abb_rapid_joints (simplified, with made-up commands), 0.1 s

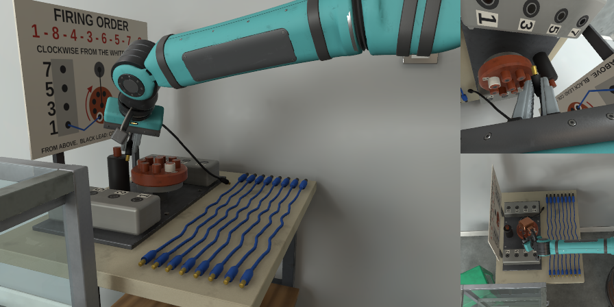R joints 22 16 85 -35 49 73, 837 -421 971, 33 -60 -73, 94 27 20, 12. Camera 571 387 1142, 5 -97 -22, -100 -5 0
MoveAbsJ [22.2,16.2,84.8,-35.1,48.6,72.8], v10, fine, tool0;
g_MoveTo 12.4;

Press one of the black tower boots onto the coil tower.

MoveAbsJ [23.8,18.9,83.5,-46.4,40.7,72.9], v500, fine, tool0;
g_MoveTo 0.3;
